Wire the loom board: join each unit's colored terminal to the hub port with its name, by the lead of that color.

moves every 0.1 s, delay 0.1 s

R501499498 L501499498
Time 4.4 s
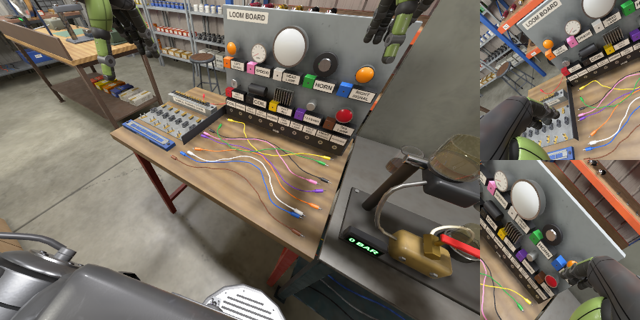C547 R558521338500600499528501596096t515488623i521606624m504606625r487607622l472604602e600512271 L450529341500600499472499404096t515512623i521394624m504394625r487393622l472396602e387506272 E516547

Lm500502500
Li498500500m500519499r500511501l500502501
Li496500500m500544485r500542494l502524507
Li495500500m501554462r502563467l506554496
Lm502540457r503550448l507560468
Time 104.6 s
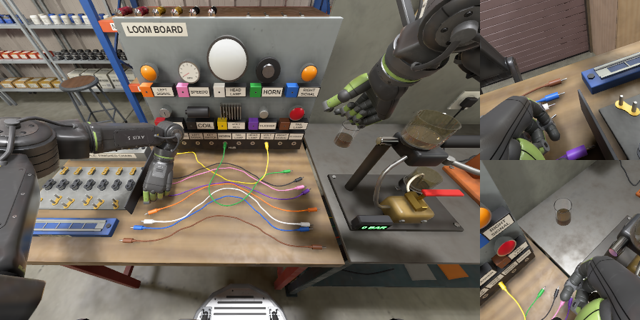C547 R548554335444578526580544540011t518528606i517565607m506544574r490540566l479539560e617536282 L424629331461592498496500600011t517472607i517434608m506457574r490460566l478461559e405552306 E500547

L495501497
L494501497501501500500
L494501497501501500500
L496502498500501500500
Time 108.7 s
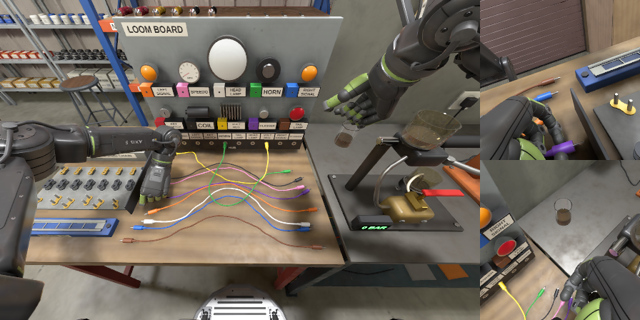C547 R548554335444579526580544540011t518528606i517565607m506544574r490540566l479539560e617536282 L423629330461592500498500600000t517465606i522445607m507456563r490458556l478458551e403552305 E500547

L524468494504504498500t502489494i499510494m500499499r500499499
L531468492507507496500t502493497i501506497
L537469491509510494500t502492497i501507497
L541471491510511493500i500508496
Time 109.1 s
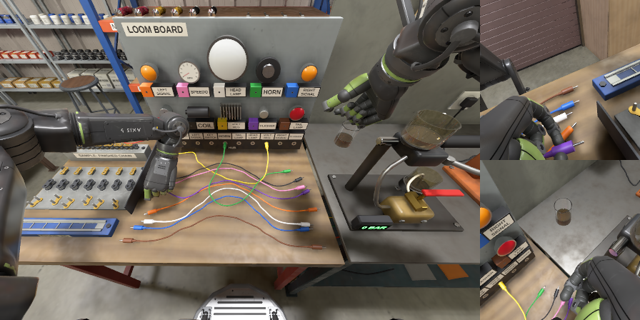C547 R548554335444578526580544540011t518528606i517565607m506544574r490540566l479539560e617536282 L436616328467594512508490599001t517465606i519444608m507455563r490457556l478458551e403544304 E500547

L544474491510511492500t502490495i501509495
L546477491510511493500t502489494i502510494
L547480491510511493500t502487493i502512493e521483507
L548482491510510494500t502486493i502513492
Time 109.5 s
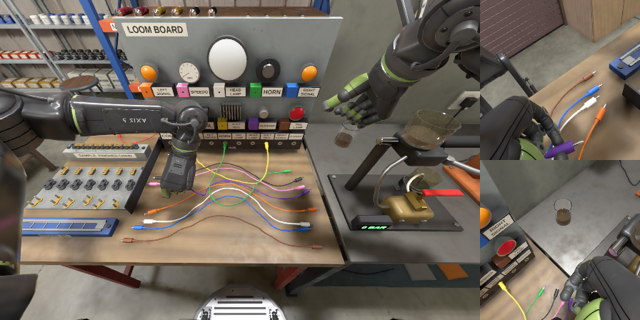C547 R548554336444578526580544540011t518528606i517565607m506544574r490540566l479539560e616536282 L457606325480593531523474594001t517465606i521444608m507455563r490457556l478458551e410536306 E500547

L549484492509510494500t503484491i501515490
L549486493509510493500
L549489494509510493500
L550491495509510494500t502487493i502513492
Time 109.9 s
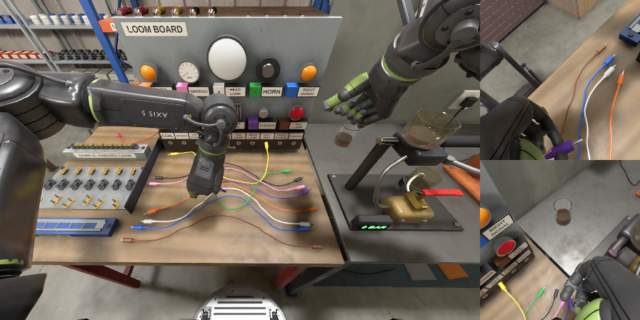C547 R547554336444578526580544540011t518528606i517565607m506544574r490540566l479539560e616536283 L479600323494589546533459585001t518465606i519444608m507455563r490457556l478458551e422531310 E500547

L550493496510510494500t502488494i503511493
L550494497510510493500t501493497i501507496l500499499
L550497499509510493500
L549500501509510493500t501491496i502509495
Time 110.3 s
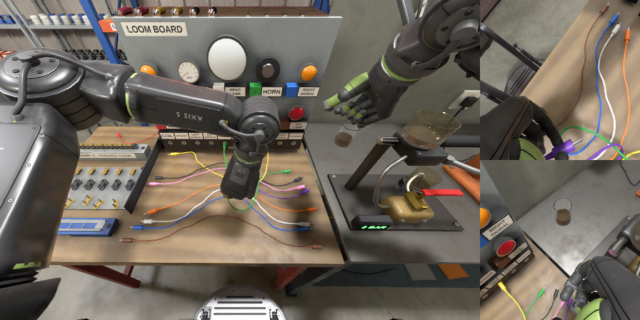C547 R547554336444578526580544540011t518528606i517565607m506544574r490540566l479539560e616536283 L502597323510581557540444572001t518465606i519444608m507455563r490457556l478458550e438530313 E500547

L549502503510511493500t501492496i501508496
L549504506511511493500t501491496i501509495e534510502
L548508509511511493500t501489495i502510494l501501501e530524504
L546511512511512492500t502488494i503512493e527538505
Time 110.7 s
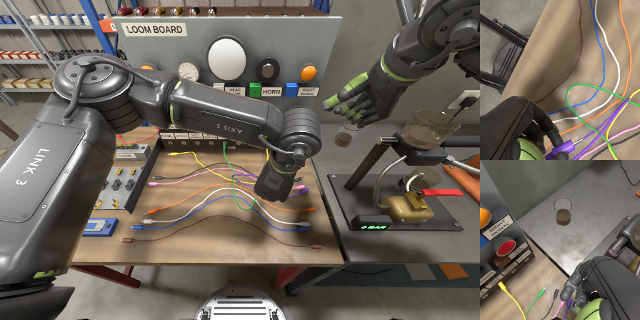C547 R547554336444578526580544540011t518528606i517565607m506544574r490540566l479539560e616536283 L524600326527570566545430556001t518465606i518444608m507455563r490457555l478458550e453535314 E500547

L542513517512512492500t502486492i503513491e521546504
L540516521512512492500t502485491i503515490e517550502
Re501500499 L535519525512513492500e513544499
L530520529513513492500t502485492e509540497
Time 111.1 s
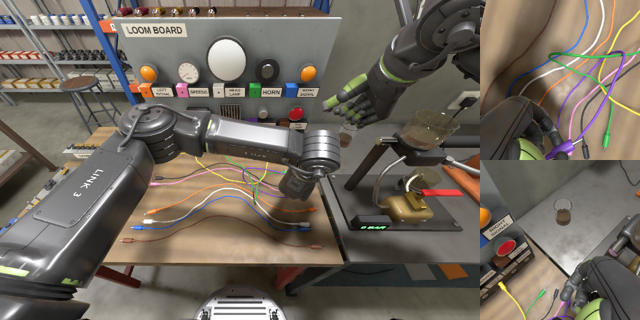C547 R547555336444578526580544540011t518528606i517565607m506544574r490540566l479539560e616536283 L543606335547555570544417535001t518465606i519444608m507455563r490457556l478458551e461554314 E500547

L525522533513513492500e503539497
L520521536512512492500e499535496
L514523540512512493500
L510520543512512493500
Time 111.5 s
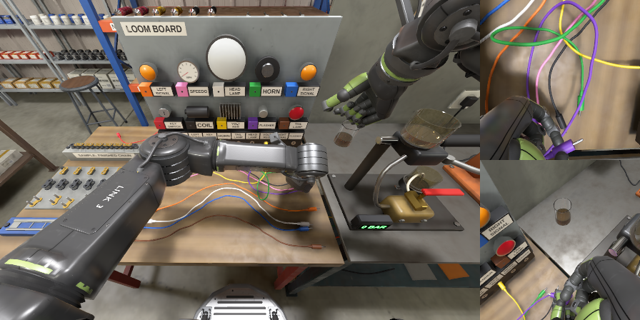C547 R547554336444578526580544540011t518528606i517565607m506544574r490540566l479539560e616536283 L554614350565536567539409512001t518465606i519444608m507455563r490457556l478458551e462568313 E500547

L505520544509509494500
L502516542506505496500
L500511538
L498507532501501500500
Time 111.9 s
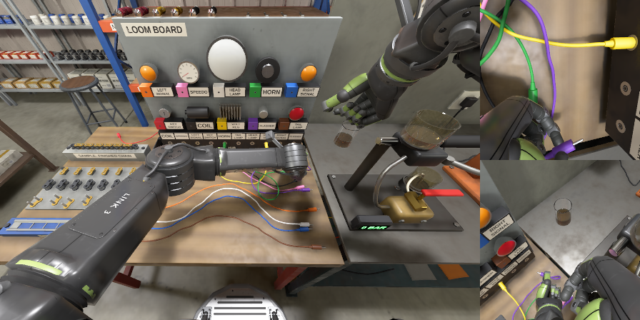C547 R547554335444578526580544540011t518528606i517565607m506544574r490540566l479539560e616536282 L558621368572526564534406500001t518465606i519444608m507455563r490457556l478458551e464573311 E500547

L498503524
L497501518
L498499509t501489495i501511493
Lt500493497i501508496
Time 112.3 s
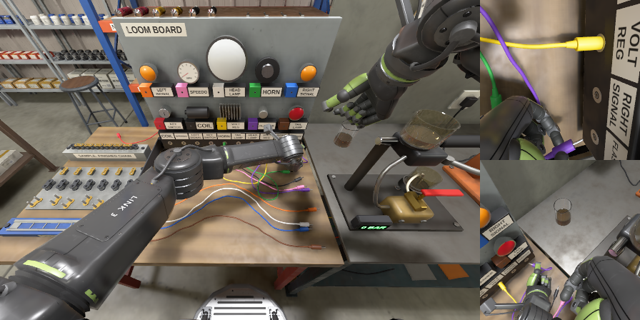C547 R547554335444578526580544540011t518528606i517565607m506544574r490540566l479539560e616536282 L557622376573526564534406499001t518465606i522444608m507455563r490457556l478458551e467573310 E500547

hold
Lt501492496
hold
hold
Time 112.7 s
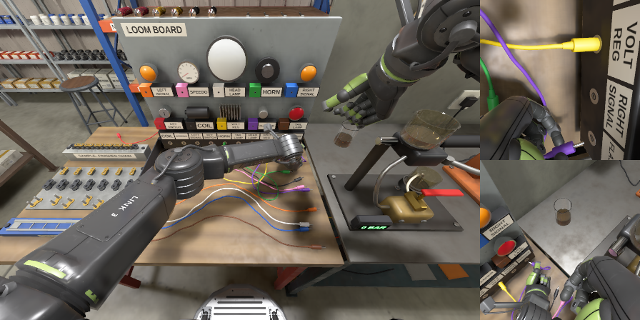C547 R547554335444578526580544540011t518528606i517565607m506544574r490540566l479539560e616536282 L557622376573526564534406499001t517465607i520444609m507455563r490457556l478458551e467573310 E500547

L498499498
hold
L498498499
hold
hold
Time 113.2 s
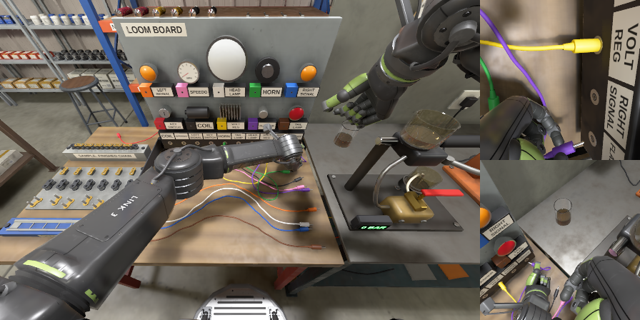C547 R547554335444578526580544540011t518528606i517565607m506544574r490540566l479539560e616536282 L557622376573526564534406499001t517465607i520444609m507455563r490457556l478458551e467573310 E500547

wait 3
L499500500
L500501502
L501501503
L501501504
